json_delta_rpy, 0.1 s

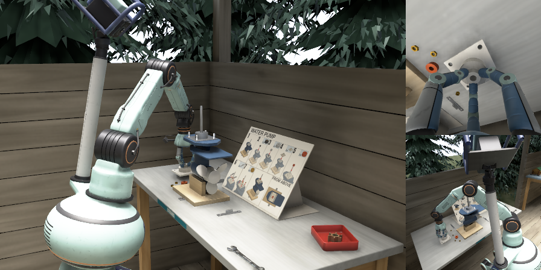R 396 370 788, 0 0 -100, 88 48 0, 22, tips 0 -19 147, 16 10 147, -17 10 146. Base. Camera -430 -1376 1313, 46 87 -20, 88 -47 0

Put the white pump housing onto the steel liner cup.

{"arm": {"position": {"x": -1.7, "y": -8.6, "z": 20.0}, "grip": 0.05, "thumb": {"thumb_x": 0.0, "thumb_y": 1.7, "thumb_z": -1.3}, "index": {"index_x": -1.1, "index_y": -1.0, "index_z": -1.0}, "middle": {"middle_x": 0.9, "middle_y": 0.0, "middle_z": -1.1}}}
